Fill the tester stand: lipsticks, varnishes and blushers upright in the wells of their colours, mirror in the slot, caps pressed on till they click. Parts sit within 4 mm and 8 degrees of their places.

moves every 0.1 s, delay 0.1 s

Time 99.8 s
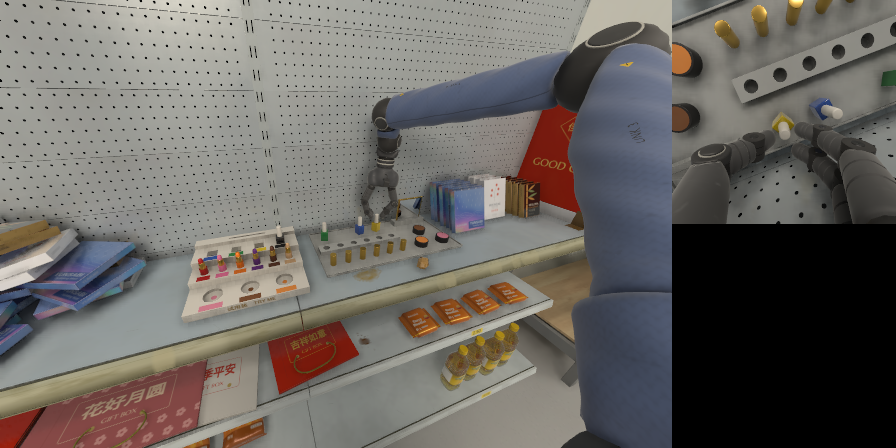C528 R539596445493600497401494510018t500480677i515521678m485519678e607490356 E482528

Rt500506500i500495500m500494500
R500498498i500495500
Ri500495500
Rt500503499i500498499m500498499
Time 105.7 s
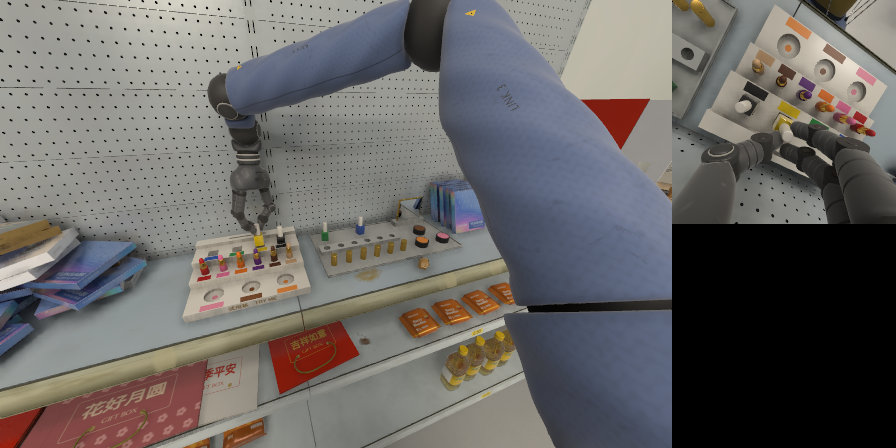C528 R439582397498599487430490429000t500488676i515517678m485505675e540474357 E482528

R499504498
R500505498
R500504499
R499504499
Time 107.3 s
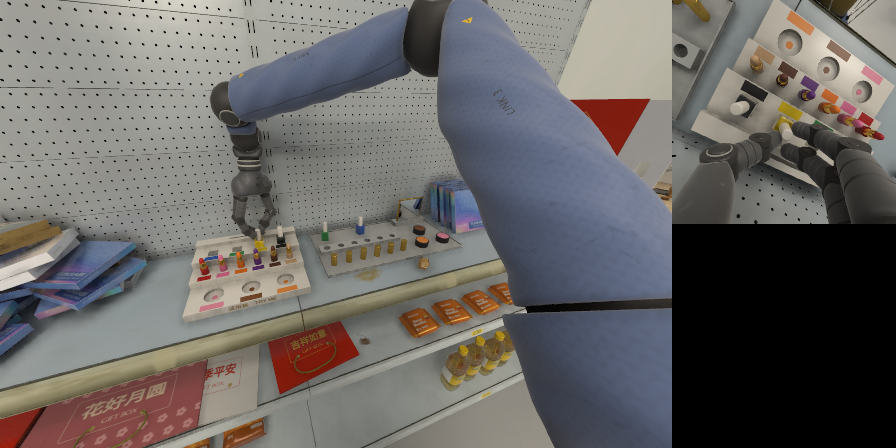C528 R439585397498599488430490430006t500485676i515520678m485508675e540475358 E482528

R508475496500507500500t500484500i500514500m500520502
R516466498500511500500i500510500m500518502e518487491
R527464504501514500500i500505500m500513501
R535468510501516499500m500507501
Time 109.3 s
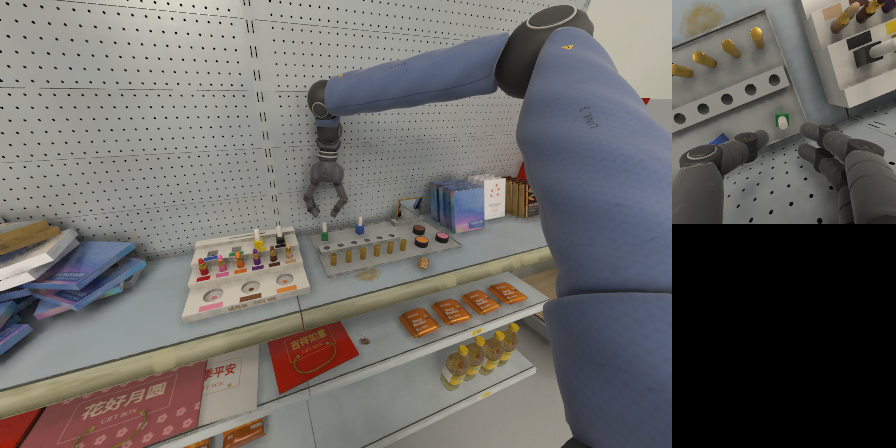C528 R490585427493600498401493511039t500469676i515530678m485530678e583483361 E482528

hold
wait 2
R500506499t500504500i500495500m500496500e499504503
R500514499499499500500e500508505
R499519499t500504500i500495500m500496500e500512508
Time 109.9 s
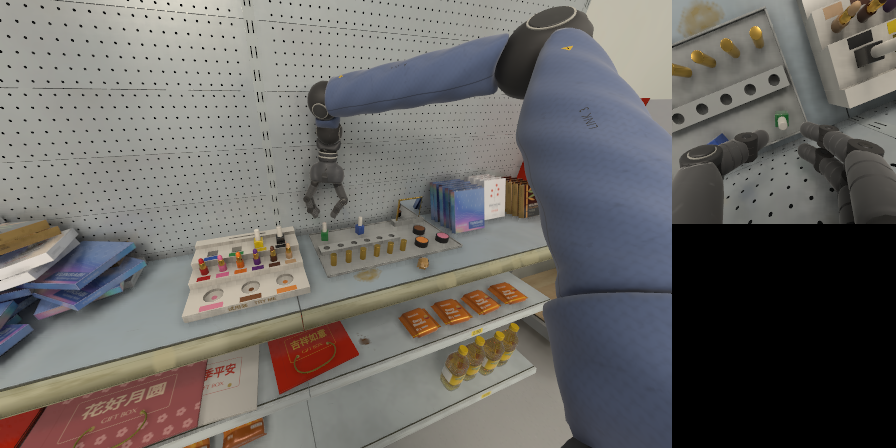C528 R490587428493600498401493511035t500470676i515528678m485528678e582484362 E482528

R499519500500500500500t500504500i500495500m500496500e502513508
R499516499t500504500i500495500m500496500e502511506
R500510499t500504500i500495500m500496500e502508504
R499505498t500504500i500495500m500496500
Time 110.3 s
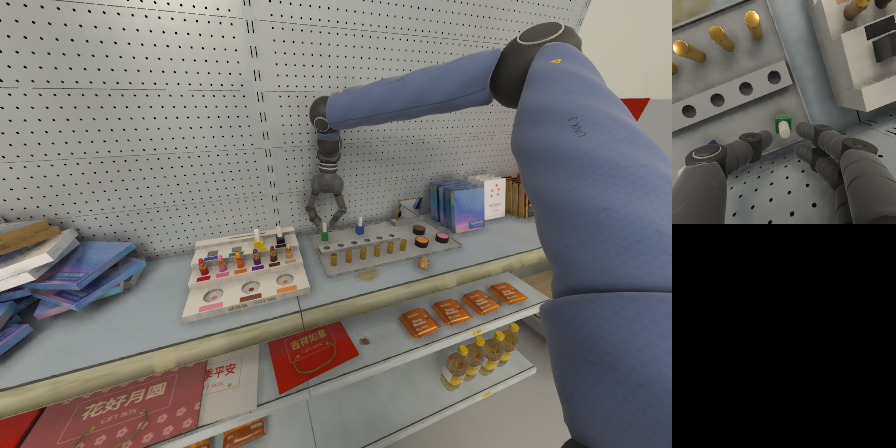C529 R490595428493600497401493510025t500475676i515522678m485523678e583488364 E482528

R499502498t500504500i500495500m500496500
R499501498t500504500i500495500m500496500
Rt500504500i500495500m500496500
Rt500504500i500495500m500496500
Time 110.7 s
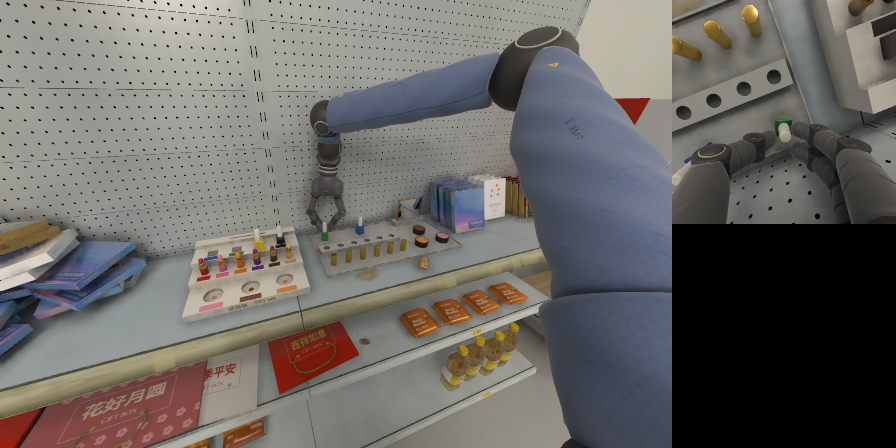C528 R490596428493600498401493510015t500480676i515517678m485519678e583488364 E482528

Rt500504500i500496500m500496500
Rt500504500m500496500
Rt500501500i500498499m500501500
R500496499t500503498i500495498m500498499
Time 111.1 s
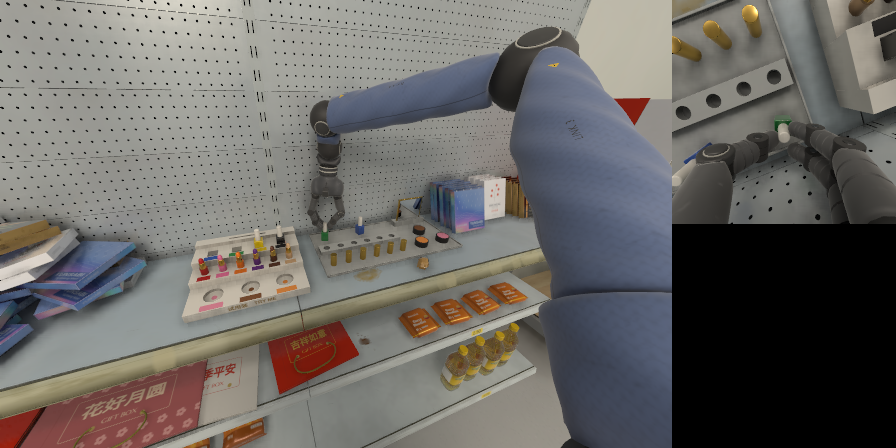C528 R490596428493600498401493510009t500483677i515515679m485515678e583488364 E482528

R500493499t500506497i500492497m500496498
R499489499t500509496i500491497m500494498
R499487498t500508497
R499489498m500497499
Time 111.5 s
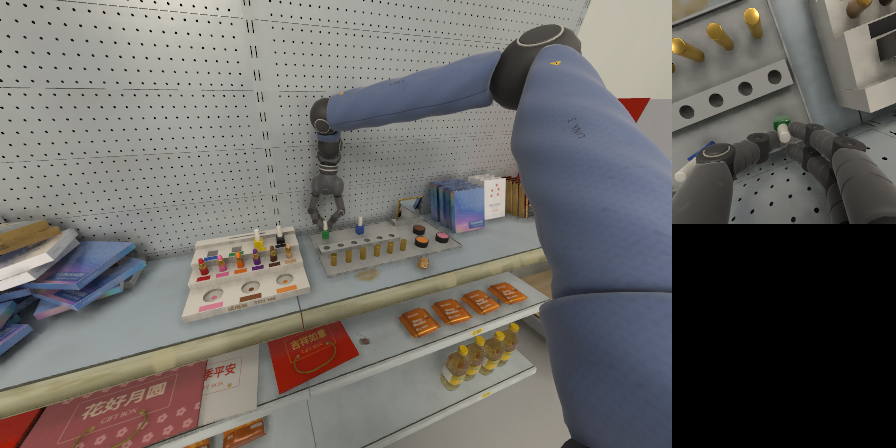C528 R490594428493600498401493510005t500485675i515514678m485511676e583487363 E482528

R499492499i500490496
hold
Rm500499500
hold
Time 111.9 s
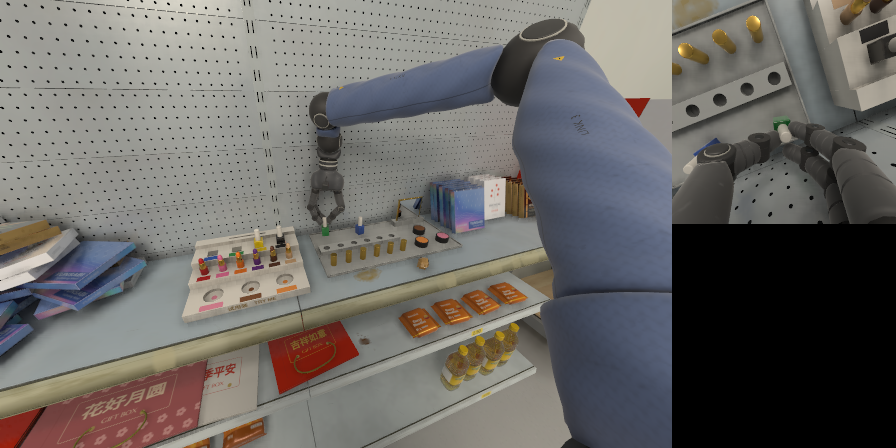C528 R490591428493600497401493510004t500485675i515514678m485509676e583486363 E482528

hold
R500492497
R499484494500499500500
R494472489e497487492
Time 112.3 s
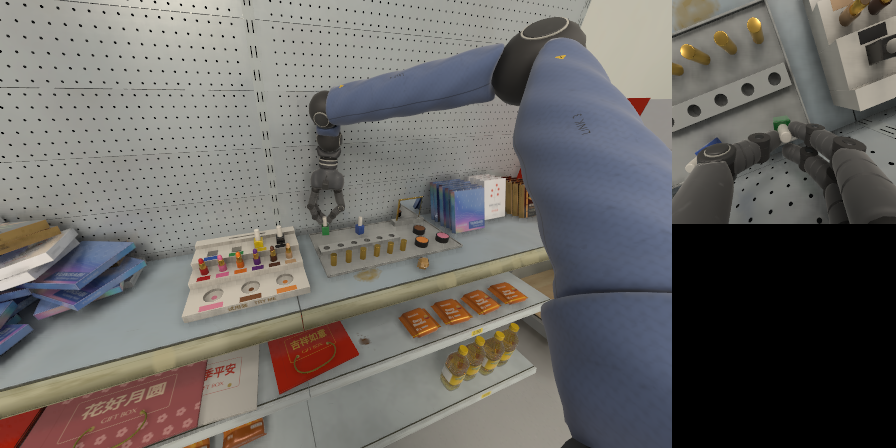C529 R490589427493600498401493510004t500485675i515514678m485509676e583485362 E482528

R488464483500498500500e493482489
R478459477499497501500e487480489
R469462473499496501500
R462469472499496500500
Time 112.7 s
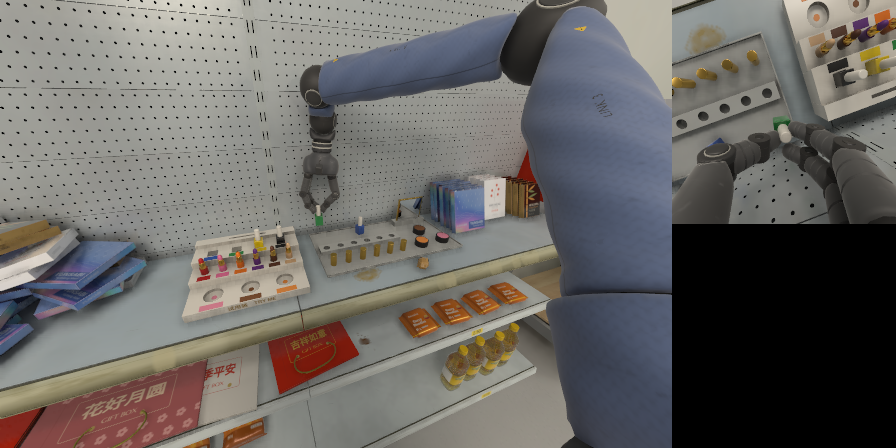C528 R482573419492600497401492506004t500485675i515514678m485509676e579476357 E482528

R458476470499496500500
R455481471499496500500e470488496
R453484471499496501500e465481489
R451487472499496501500e464483490
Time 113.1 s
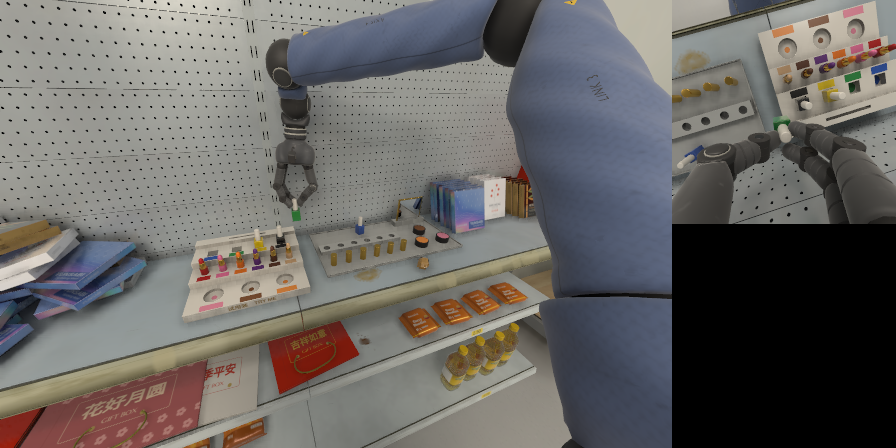C528 R463565407492600495400492500004t500485675i515514678m485509676e566469353 E482528

R451490472499496501500e465492496
R450494474499496501500e465499501
R450498476499496501500e464503503
R451501478499496501500e464505503
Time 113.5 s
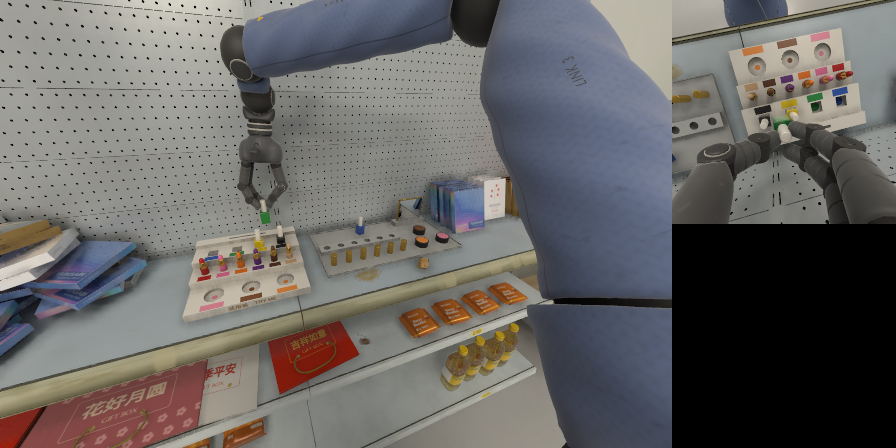C528 R442563396492599494401491494004t500485675i515514678m485509676e551466352 E482528

R455504481499496501500e466507504
R462508489499496502500t500506498i500489496e470509505
R471512496500496502500e477511507
R484518500
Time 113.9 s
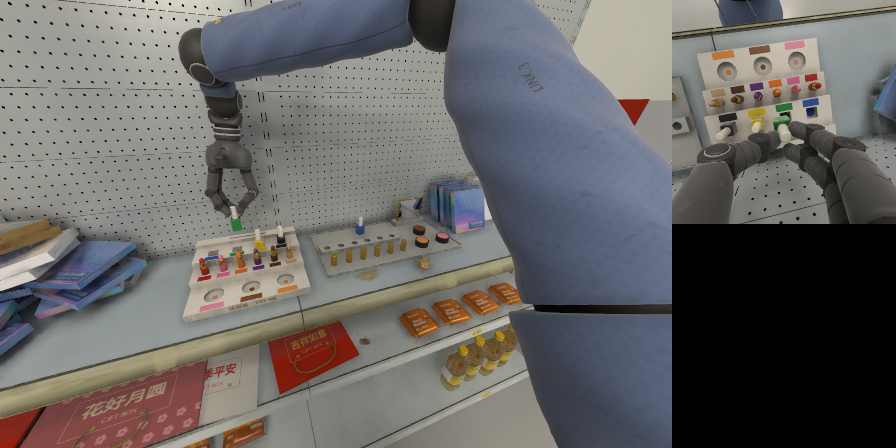C528 R427566391491599492401490489004t500485676i515514678m485509676e538469353 E482528

R494523500500499501500
R500525500e502521517
R500523499e502521516
R499516498
